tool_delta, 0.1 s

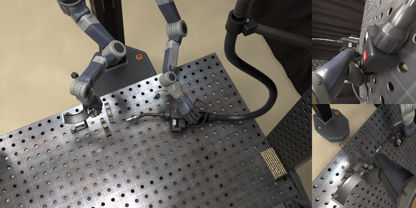R -280 1650 699, -42 87 -25, 79 48 38, 1, tips 14 40 123, 20 57 126, 3 54 125, -12 52 120, -28 51 109. L 237 1784 732, 66 74 -11, -9 23 97, 49, tips 15 -16 124, 21 -80 125, 4 -80 125, -12 -75 121, -28 -74 110. Camera 2668, 2 91 41, 100 -3 0

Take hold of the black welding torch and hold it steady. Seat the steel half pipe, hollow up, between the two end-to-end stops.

R504543471499497492499t499529485i499478490m502490495r501497499l500500500 L500501500500500500485t503473494i500518497m501512497r500502500l500500500
